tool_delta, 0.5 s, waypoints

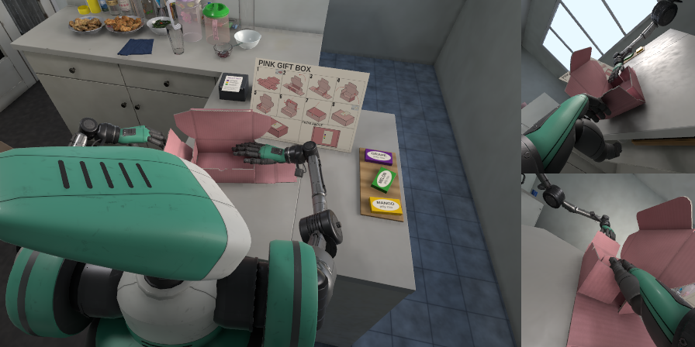R -6 867 750, -56 83 0, -81 -55 22, 28, tips 52 105 74, 26 143 97, 4 153 102, -18 144 98, -39 121 87. L -348 790 750, 39 92 11, -89 40 -23, 55, tips 15 -12 124, 21 -82 126, 4 -82 125, -13 -82 121, -28 -84 109. Base. Camera 1672, 2 76 64, 100 -2 0

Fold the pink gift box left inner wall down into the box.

R499494509501500500501t497500502i500500500m500499501r500500500l498500500 L512438503500500500499t500500500i500500500m500500500r500501500l500501500 B500500501
